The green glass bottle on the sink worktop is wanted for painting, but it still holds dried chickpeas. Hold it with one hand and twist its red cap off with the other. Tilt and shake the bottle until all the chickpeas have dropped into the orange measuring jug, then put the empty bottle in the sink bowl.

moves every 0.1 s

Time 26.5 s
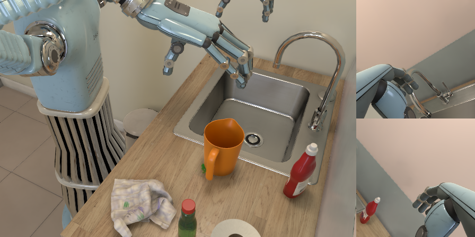C544 R513586368500600500599500486108t516523626i525655627m507655627r489656622l472656603e406566361 L548604465500600500401500514108t516477626i525345627m506345627r489344622l472344603e500589540

Lt500499500i500501500m500501500r500501500l500501501
R499502499501500499500 L498500499500501500500r500503500
R498505497503501499500t500501500i500499500m500499500r500499500l500499501 L495501497500503500500t500496501i500504501m500502500r500505500l500503502
R496511494505502498500t500502500 L491502493500506500500t500499500i500501500m500501500
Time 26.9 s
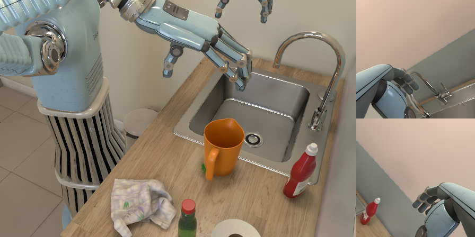C544 R513587367501600503599499485108t516524626i525655627m507655627r489655622l472655603e406568360 L547604464500600500401500517108t516475627i525347628m506346627r489348622l472347605e500589540

R494518491508503496500t500504501i500497501m500498500r500498500l500499501 L487503490500509500500t500494501i500504501m500503500r500504500l500502501
R494523491510503495500t500501500i500499500m500499500e516576462 L484504487500511500500t500497499i500504499m500505500r500504500l500502501
R495525491510503494500t500503501i500497501m500498501e523586469 L482504485500512500500t500497499m500505500
R495527489511503494500t500499500i500499500m500499500r500498500l500499501 L481505485500513500500t500498501i500504499m500505500r500504500l500504500
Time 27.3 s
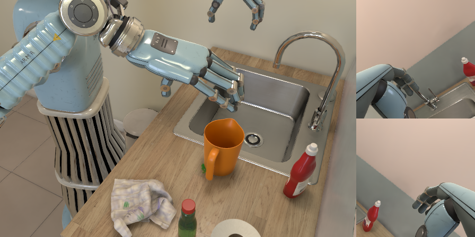C544 R511597363511598517598493480108t516527627i525652628m507653628r489654622l472655604e411597346 L540606458500600500406500534102t516470626i525352627m506351627r489353622l472350607e500591541

R492531487513504494500t500500499i500501500m500501500 L478506484500515500500t500497502i500504500m500505500
R490534485515505493500t500501500i500499500m500499500r500498500l500499501 L474505482500518500500t500496500i500506500m500505500r500505500l500504499
R489537483516505492500t500502500i500498500m500497500 L473506480500518501500t500494499m500505500r500503500
R489538483516505492500t500502500m500498500r500497500l500498501 L474507479500518501500i500505500m500505500r500505500l500504500
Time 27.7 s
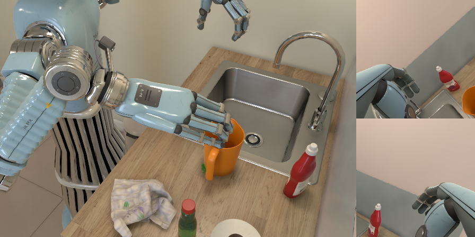C544 R508611358524589538595487471106t516527627i525651628m507651627r489651622l472653605e410627345 L529609450500600501418500557092t516467629i525358627m506358627r489358622l472355606e501594541

R490538484515506493500t500502500i500498500m500497500r500498500 L474506479499518500500m500504500l500503500
R490537485515506493500t500502500i500498500m500499500r500497500l500498500 L473507480499518500500t500496499i500505500m500505500r500505500l500505500
R490537485516505492500t500502500i500497500m500497500 L473507480500518500500t500497500
R490537485516505492500t500502500i500499500m500499500r500498500l500498500 L473506479500519501500t500495500i500505500m500505500r500505500l500505500
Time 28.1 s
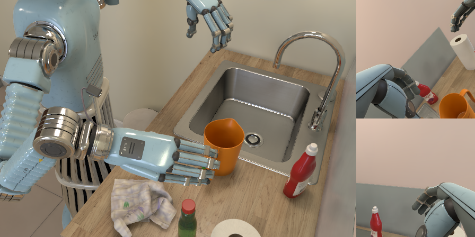C544 R505625353537576553591484461102t516530627i525648628m506649627r489648622l472650606e403652354 L519612442501600500434500575082t516462627i525363627m506363627r489363622l473361606e502598539

R491538485515505492500t500500501i500498499m500497500l500499500 L474506479500518501500t500495500l500503500
R491538486515505492500t500501502i500497500m500496500r500498500l500498500 L475507481500518500500t500495500i500505500m500505500r500505500l500504500
R491538486516505492500t500504501i500501500m500500499r500498500 L474507481499518500500t499495500l500503500
R491537486516505492500t500506501i500499500m500499500r500497500l500498500 L473506480499518501500i500503500m500502500r500505500l500505500
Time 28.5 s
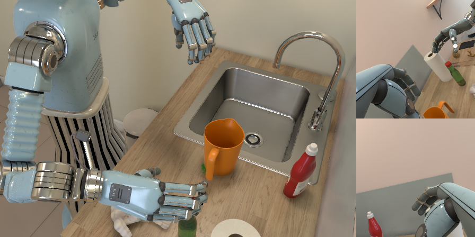C544 R501641347550557566585483450098t517531628i525646628m506646627r489646622l472648606e398669368 L507615433501600500457500590069t517454628i525369627m506369627r489368622l473366606e504602534

R491538486515505492500t500503498i500497499m500497500 L474506479500518501500t500492501i500506501m500503500
R491538487515505492500t499502501i500499500m500498500r500497500l500498500 L475507480500518500500t500495500m500505500r500505500l500505500
R491538487516505492500t500506501i500496502m500497501 L477510482499518500500t500496500i500504500m500505500l500503500
R491538487516506492500t500503499i500499500m500499500r500498500l500498500 L480513485499518500500t500499500m500501501r500505500l500505500
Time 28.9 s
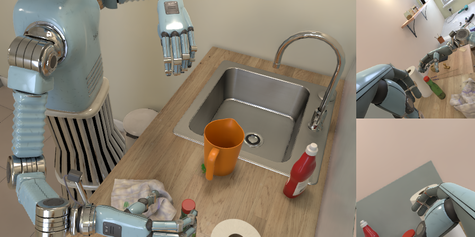C544 R498658340562530573578487439089t516537630i525643629m506643628r489643622l472645606e397680382 L495619423500600500487500599057t516448628i525375627m506374627r489374622l473372606e505606527

R492537488515505493500t500500499i500496500m500498500 L485517489500518500500t500494500i500505500m500502500l500503500
R493535488514505493500t500498498i500498499m500496500r500498500l500498500 L490521493500517501500t500499500i500501500m500501500
R493530490513504494500t500501499i500497500r500498500 L496522497500514501500t500494500i500505500m500504500
R494525493510503495500i500497500m500497500r500497500l500498500 L499520500500511500500t500500499i500501500m500501500
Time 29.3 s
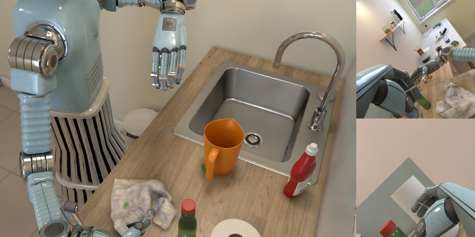C544 R495672335569508572573492432086t516536627i525639628m506639627r489640622l472643607e400685392 L492628420500600500511500599049t516443628i525379627m506376627r489377622l473374606e506615523

R496517495507503496500 L500514501500508500500t500495500i500505500m500502500
R498511496505502498500t500503500 L499509500500505500500t500501500i500499500m500502500
Rt500502500i500499500m500499500 L500504500500502500500t500501500
Rt500502500i500500499
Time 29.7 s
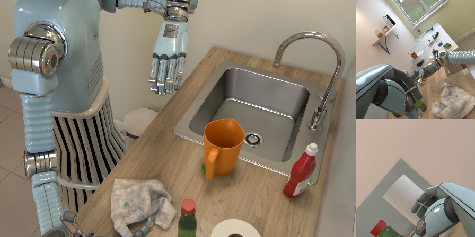C544 R494676334571501571571494430082t516539627i524638628m506638627r489639622l472642607e402687394 L492631420500600500517500598048t516443628i525379627m506378627r489377622l473374606e506619523

Rt500502500i500498500m500498500 L500500501
Rt500501500i500501500m501500500
R500500501i500499500m501500500r500499500l500499499
R502502503t500501500m500499500
R505505506m499499500l500499500
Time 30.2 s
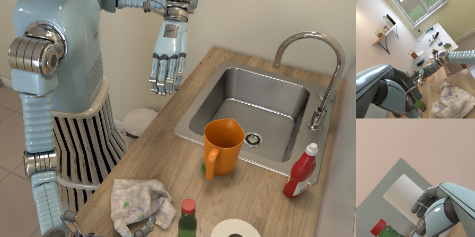C544 R494676334571502571571494430080t516540627i524636627m507637627r489638622l472640606e402687394 L492631420500600500517500598049t516444628i525379627m506378627r489377622l473374606e505619523

R510508510
R514511513r500497500l500497500
R517515517t500503500i500498500m500499500
R519517520t500505500i500495500m500495500r500495500l500496500
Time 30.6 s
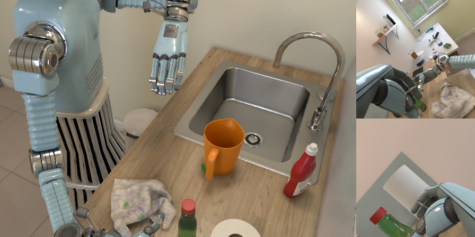C544 R500681340570502571571494430077t517542628i524636627m506636627r489636622l472638606e405688399 L492631420500600500517500599049t516444628i525379627m506378627r489377622l473374606e506619523

R518515518t500504501i500496501m500498500
R514512514t499504500i500496500m500496500r500495500l500496500
R510509510i500498500m500499500
R506506507t500506500i500496500m500498500
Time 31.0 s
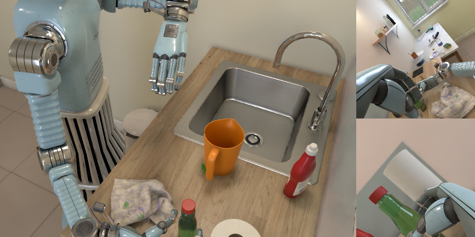C544 R506686346571502571571494430067t516547628i524631627m506632627r489631622l472634606e409690403 L492631420500600500517500599049t516444628i525379627m506378627r489377622l473374606e505619523

R503503503t500502500i500498500
R501500501t500505500i500495500m500496500
Rt500498500i501501500m500498500
Rt500504500i501495500m500495500r500495500l500495500
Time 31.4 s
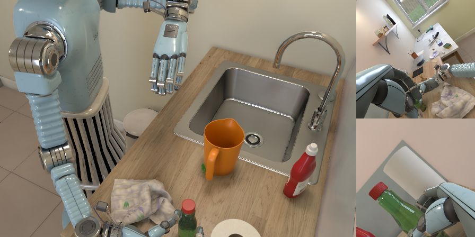C544 R508687347571502571571494430059t516552628i525627628m506629627r489630622l472633606e409690404 L492631420500600500517500599049t516444628i525379627m506378627r489377622l473374606e506619523

Rt500504500i500495500m500495500
Rm500495500r500495500l500495500
Rt500504500i500501500m500495500r500495500l500495500
Rt500499500m500495500r500495500l500495500
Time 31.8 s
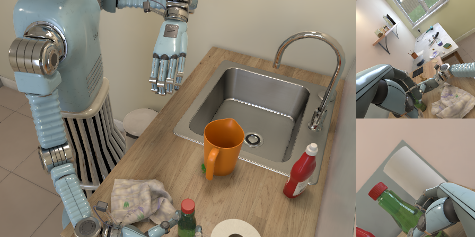C544 R508687347571502571571494430051t516555628i525623628m506623627r489623622l472626606e409690404 L492631420500600500517500599049t516444628i525379627m506378627r489377622l473374606e506619523

Ri500501500m500495500r500495500l500495500
Rt500502500i500498500m501500500r500499500
Rt500510500i499493500m500499500r500499500
Rt501516499i499490499m500498499r500498500
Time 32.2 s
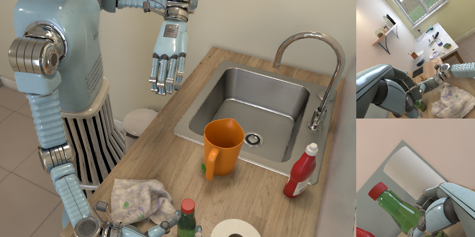C544 R507687347571502571571494430048t516557628i525622628m506621628r489621622l472621606e409690404 L492631420500600500517500599049t516444628i525379627m506378627r489377622l473374606e506619523

Rt501515499i499491499m500495499
Rt500513498i500489499m500493499l500498500
Ri500488499
hold
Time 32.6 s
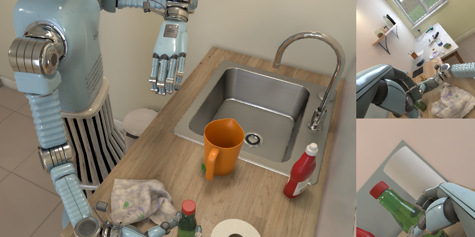C544 R507687347571502571571494430044t516561628i525622628m506621627r489622622l472620606e409690404 L492631420500600500517500599049t516444628i525379627m506378627r489377622l473374606e506619523

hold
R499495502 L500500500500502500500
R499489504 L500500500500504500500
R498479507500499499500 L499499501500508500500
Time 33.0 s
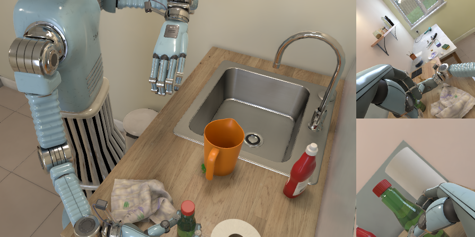C544 R507685348571502571571494430043t516561628i525622628m506621628r489622622l472619606e408690404 L492631420500600500520500598049t516444628i525379627m506378627r489377622l473374606e506619523

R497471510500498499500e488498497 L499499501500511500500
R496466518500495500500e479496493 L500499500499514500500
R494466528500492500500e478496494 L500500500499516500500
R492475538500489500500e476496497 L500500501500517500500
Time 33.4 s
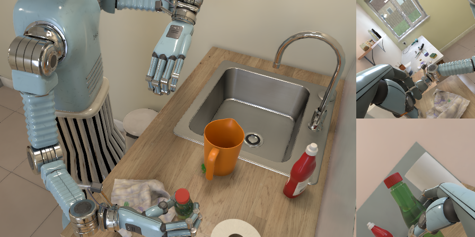C544 R505672356566502576575494435041t516562628i525620628m506621628r489622622l472619606e401689403 L492631420500600499540501592049t516444628i525379627m506378627r489377622l472374606e505621519

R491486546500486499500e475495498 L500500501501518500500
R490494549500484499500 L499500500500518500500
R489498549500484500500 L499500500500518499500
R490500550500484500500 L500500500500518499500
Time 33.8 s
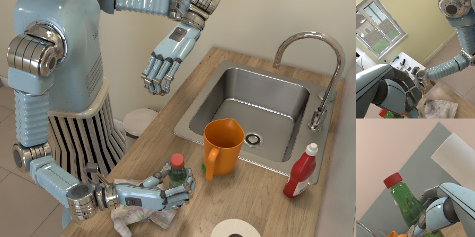C544 R501668374550502586586494450041t516562628i525620628m506621628r489622622l472619606e391688404 L491631420499600500561501580049t516444628i525379627m506378627r489377622l472374606e505620511

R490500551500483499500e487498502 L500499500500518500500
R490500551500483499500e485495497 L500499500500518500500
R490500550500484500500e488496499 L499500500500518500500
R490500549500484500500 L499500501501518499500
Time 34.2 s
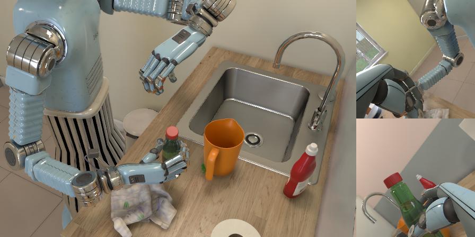C544 R495668399526501597597494474041t516562628i525620628m506621628r489622622l472619606e385686405 L491631420499600499582501557049t516444628i525379627m506378627r489377622l472374606e504618501

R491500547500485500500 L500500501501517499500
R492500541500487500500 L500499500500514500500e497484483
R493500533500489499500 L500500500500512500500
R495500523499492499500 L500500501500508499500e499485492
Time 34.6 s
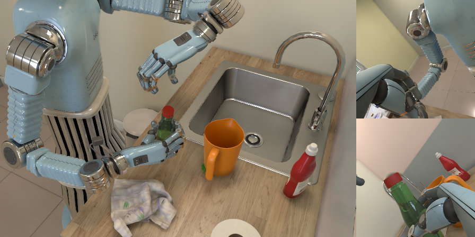C544 R490668418506501600600494494041t516562628i525620628m506621628r489622622l472619606e384686407 L492631420499600500593501536049t516444628i525379627m506378627r489377622l472374606e503612493

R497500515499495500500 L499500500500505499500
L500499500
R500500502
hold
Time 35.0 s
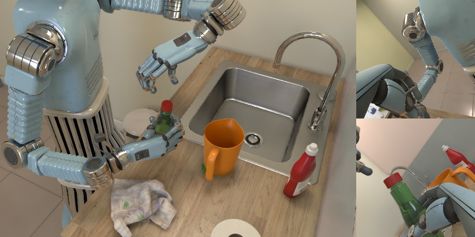C544 R489669421502502600600494498041t516562628i525620628m506621628r489622622l472619606e384687407 L492631420500600500595500532049t516444628i525379627m506378627r489377622l472374606e502609491

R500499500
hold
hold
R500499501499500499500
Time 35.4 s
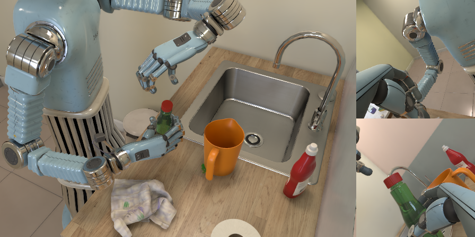C544 R490668421502502600600494498041t516562628i525620628m506621628r489622622l472619606e384687407 L492631420500600500595500532049t516444628i525379627m506378627r489377622l472374606e502609492

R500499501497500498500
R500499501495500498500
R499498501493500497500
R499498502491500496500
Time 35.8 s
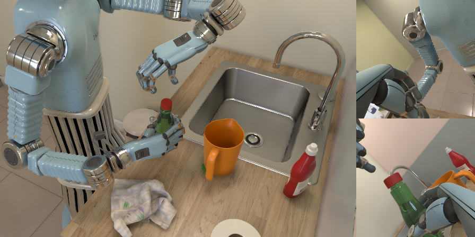C544 R490668422502508600600491499041t516562628i525620628m506621628r489622622l472619606e385686406 L492631420500600500595500532049t516444628i525379627m506378627r489377622l472374606e502609492

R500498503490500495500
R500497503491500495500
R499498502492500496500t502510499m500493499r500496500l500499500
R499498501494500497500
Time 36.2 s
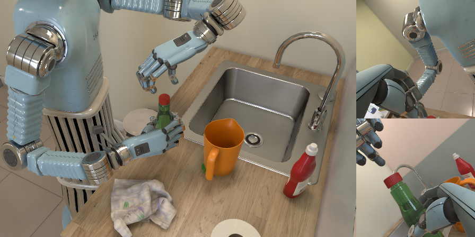C544 R490668423503522598599484500041t516563628i525620628m506621628r489621622l472619606e385686405 L492631420500600500595500532049t516444628i525379627m506378627r489377622l472374606e502609492

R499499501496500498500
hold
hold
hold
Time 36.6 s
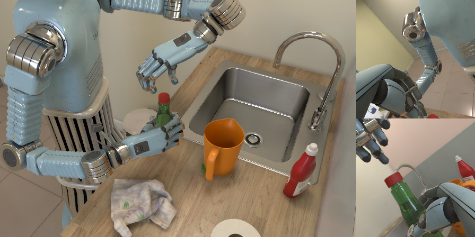C544 R489668423504525597598482501041t517563628i525620628m506621628r488621623l472618606e385686404 L492631420500600500595500532049t516444628i525379627m506378627r489377622l472374606e502609492

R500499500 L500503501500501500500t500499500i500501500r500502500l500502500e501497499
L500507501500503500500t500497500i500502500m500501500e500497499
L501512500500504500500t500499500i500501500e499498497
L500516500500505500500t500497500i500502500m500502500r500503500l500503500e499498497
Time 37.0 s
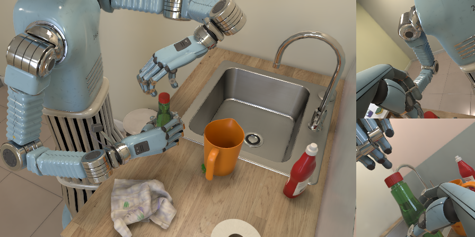C544 R490668423504525597598482501041t517563628i525620628m506621628r488621623l472618606e385686404 L492635420500600500596500528046t516442628i524380627m506379627r489379622l472376606e502609491

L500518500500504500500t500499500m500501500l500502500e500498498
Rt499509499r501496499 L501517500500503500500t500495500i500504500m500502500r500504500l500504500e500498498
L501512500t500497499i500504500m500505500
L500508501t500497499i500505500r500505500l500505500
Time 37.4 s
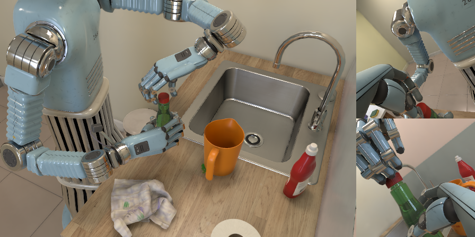C544 R490668423504525597598482501040t517563628i525620628m506620628r489621622l472618606e385686404 L492641420500600500597500524039t516438628i524384627m506382627r489383622l472380606e502608490

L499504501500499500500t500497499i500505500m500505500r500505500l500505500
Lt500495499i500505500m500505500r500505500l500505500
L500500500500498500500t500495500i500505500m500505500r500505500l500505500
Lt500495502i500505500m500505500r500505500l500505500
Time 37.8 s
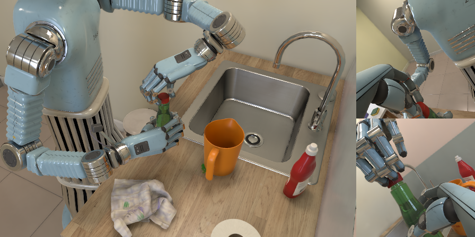C544 R490668423504525597598482501040t516563628i525620628m506620628r489621622l472618606e385686404 L492642420500600500597500526028t516434626i525389628m506388628r489389622l472387606e502609491

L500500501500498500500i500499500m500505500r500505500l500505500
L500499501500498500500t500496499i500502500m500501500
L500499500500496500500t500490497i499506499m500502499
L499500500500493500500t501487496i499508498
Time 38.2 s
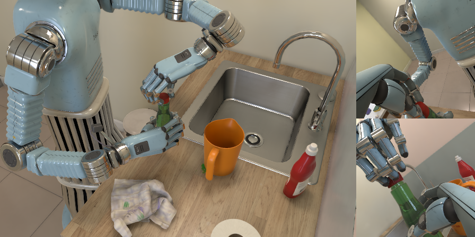C544 R489668423503525597598482501040t516563628i525619628m506620628r489621622l472618606e385686404 L492642420500600500595500531024t516430627i525390628m506389628r489394622l472391606e503610493

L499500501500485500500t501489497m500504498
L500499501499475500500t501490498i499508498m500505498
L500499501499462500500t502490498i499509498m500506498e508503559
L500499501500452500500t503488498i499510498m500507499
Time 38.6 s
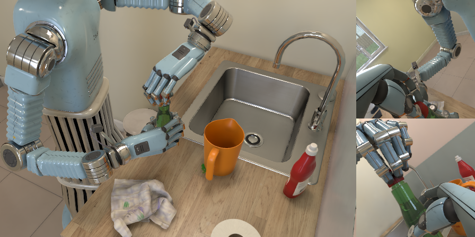C544 R490668423503525597598482501040t516563628i525619628m506620628r489621622l472618606e385686404 L492642420501600501572499569023t515429627i525390627m506388627r489394622l472392606e506612510

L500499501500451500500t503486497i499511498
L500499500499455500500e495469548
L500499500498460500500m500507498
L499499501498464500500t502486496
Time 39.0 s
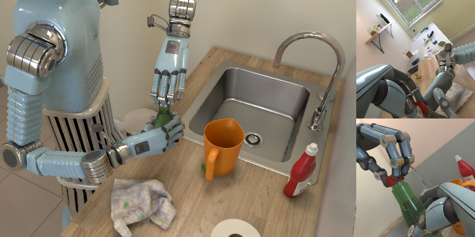C544 R490668423503525597598483501040t517563628i525619628m506620628r489620622l472618606e385686404 L492643420501600501515499599022t516428628i525390627m506389627r489394622l472392606e504600530

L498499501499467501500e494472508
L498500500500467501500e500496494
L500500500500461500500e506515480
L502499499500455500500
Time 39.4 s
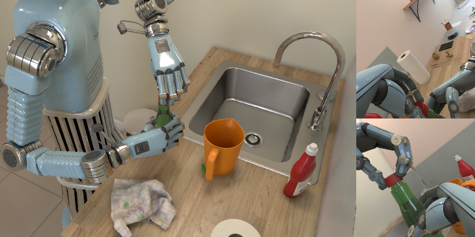C544 R490668423503525597598483501040t517563628i525619628m506620628r489620622l472618606e385686404 L492643421499600501461499592022t516428628i525390627m506389627r489394622l472392606e504596529

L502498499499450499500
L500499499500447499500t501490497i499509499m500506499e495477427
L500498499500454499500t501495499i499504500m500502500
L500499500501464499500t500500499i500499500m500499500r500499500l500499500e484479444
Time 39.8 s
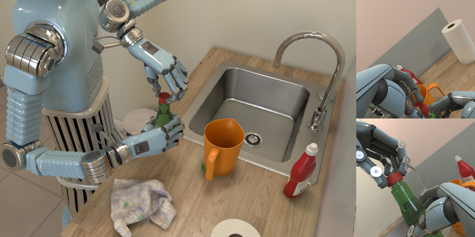C544 R489668422503525597598483501040t517563628i525619628m506620628r489620622l472618606e385686404 L492642420499600499411500545024t516430628i525390628m506389628r489394622l472392606e503590502

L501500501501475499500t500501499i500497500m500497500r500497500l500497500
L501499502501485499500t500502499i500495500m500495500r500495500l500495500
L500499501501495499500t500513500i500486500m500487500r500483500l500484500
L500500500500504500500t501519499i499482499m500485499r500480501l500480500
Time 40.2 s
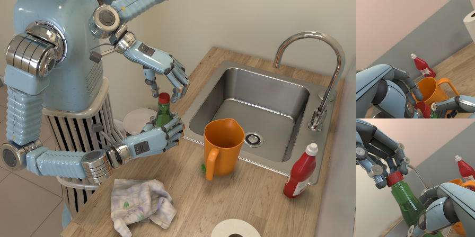C544 R489668423503525597598483501040t517563628i525619628m506620628r489621622l472618606e385686404 L492642420500600500404500527037t515435629i525382628m506381628r489386623l472384607e499586491

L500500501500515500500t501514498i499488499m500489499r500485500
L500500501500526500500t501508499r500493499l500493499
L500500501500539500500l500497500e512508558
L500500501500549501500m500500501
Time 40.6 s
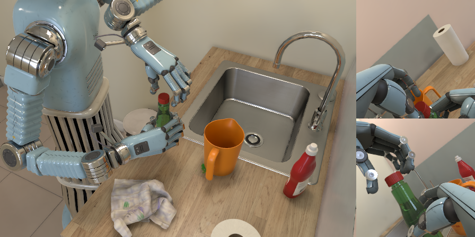C544 R489668423504525597598482501040t517563628i525619628m506620628r489621622l472618606e385686404 L492642420500600501427499568063t517451628i524370627m506371627r489370622l472367606e503588507

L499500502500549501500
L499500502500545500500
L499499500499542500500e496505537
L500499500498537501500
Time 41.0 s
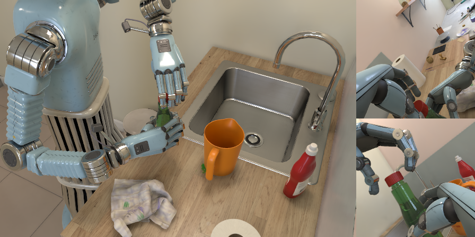C544 R489668423504525597598482501040t517563628i525619628m506620628r489621622l472618606e385686404 L492642420500600502485498599064t517451628i524370627m506371628r489370622l472367607e503593530

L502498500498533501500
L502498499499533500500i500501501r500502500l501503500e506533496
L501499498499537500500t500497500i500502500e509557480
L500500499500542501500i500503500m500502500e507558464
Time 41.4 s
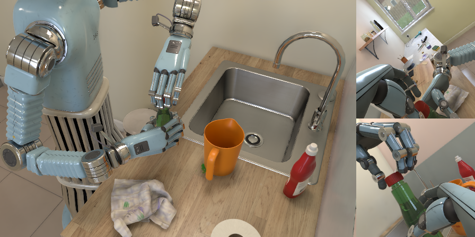C544 R489668423504525597598482501040t517563628i525619628m506620628r489621622l472618606e385686404 L492642420501600501530499595063t517451628i524371627m506371628r489372622l473369606e505606528

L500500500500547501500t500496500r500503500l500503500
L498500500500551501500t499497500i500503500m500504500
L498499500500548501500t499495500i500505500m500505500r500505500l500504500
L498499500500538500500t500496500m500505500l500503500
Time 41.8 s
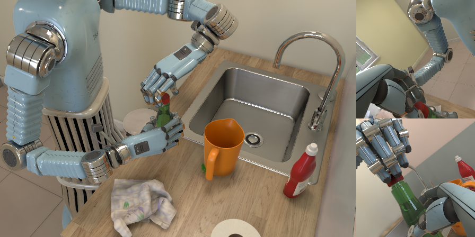C544 R490668423504525597598482501040t517563628i525619628m506620628r489621622l472618606e385686404 L492642420499600499589501546052t516445628i524377627m506376628r489376622l473374606e505615504

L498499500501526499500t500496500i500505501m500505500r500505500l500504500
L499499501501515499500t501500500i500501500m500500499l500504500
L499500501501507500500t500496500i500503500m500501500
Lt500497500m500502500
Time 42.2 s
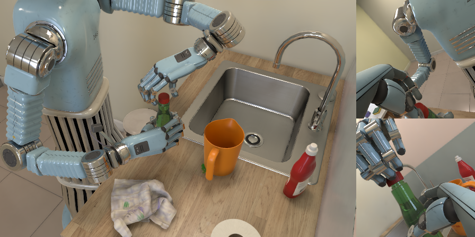C544 R490668423504525597598482501040t517563628i525619628m506620628r489621622l472618606e385686404 L492642420499600500596501527046t516442628i524380627m506379627r489380622l473378606e502613492

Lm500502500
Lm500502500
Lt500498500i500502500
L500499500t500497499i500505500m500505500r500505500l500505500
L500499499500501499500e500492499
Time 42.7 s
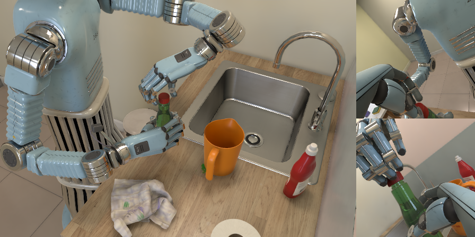C544 R490668423504525597598482501040t517563628i525619628m506620628r489621622l472618606e385686404 L492642420499600500596501528040t516439628i524383627m506382627r489381622l473379606e502612492

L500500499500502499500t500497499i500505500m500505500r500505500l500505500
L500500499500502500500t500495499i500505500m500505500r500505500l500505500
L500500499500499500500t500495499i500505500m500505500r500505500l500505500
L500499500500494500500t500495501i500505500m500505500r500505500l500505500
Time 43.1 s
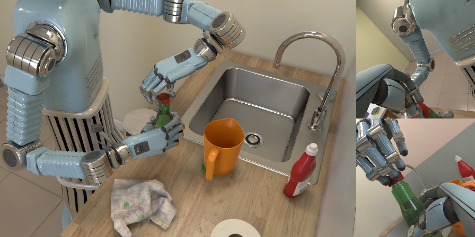C544 R490668423504525597598482501040t517563628i525619628m506620628r489621622l472618606e385686404 L492642419500600500597500526028t516434626i524389628m506389627r489388622l473387606e502610491

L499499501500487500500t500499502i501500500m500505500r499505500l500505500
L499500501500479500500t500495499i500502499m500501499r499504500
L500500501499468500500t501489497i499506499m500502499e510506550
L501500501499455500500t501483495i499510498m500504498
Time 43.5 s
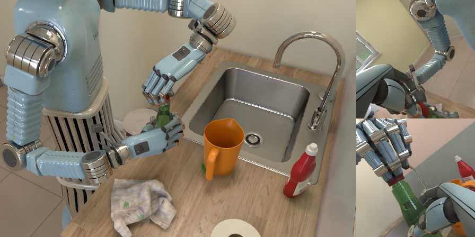C544 R490668422504525597598482501040t517563628i525619628m506620628r489621622l472618606e385686404 L492642419501600501578499562024t516431626i525390627m506389627r488394622l472391606e505613505

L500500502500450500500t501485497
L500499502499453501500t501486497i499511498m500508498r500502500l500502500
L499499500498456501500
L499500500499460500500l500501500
